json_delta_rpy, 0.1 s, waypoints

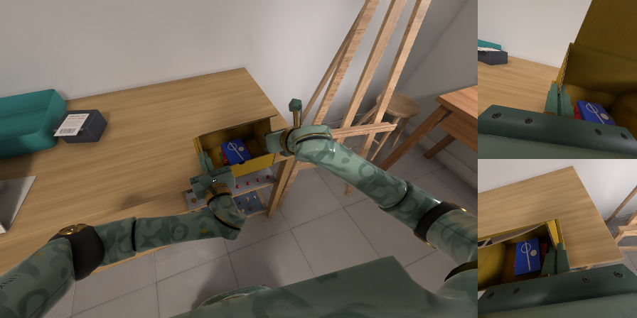R 530 -207 124, 78 11 -61, 13 -99 -1, 2. L 508 7 105, 99 16 1, 16 -99 1, 2. Base. Head -13 53. Camera 143 -17 554, 59 -14 -80, -23 -97 0

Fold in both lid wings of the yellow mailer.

{"right": {"position": {"x": 0.5, "y": -1.9, "z": -0.6}, "rotation": {"roll": 0.0, "pitch": 0.1, "yaw": -0.5}, "grip": 0.20}, "left": {"position": {"x": 1.8, "y": 2.0, "z": -0.3}, "rotation": {"roll": 0.3, "pitch": 0.8, "yaw": 1.0}, "grip": 0.00}, "base": {"forward": -0.2, "left": 0.3, "turn_left": 0.0}, "head": {"pan": 0.0, "tilt": -0.1}}
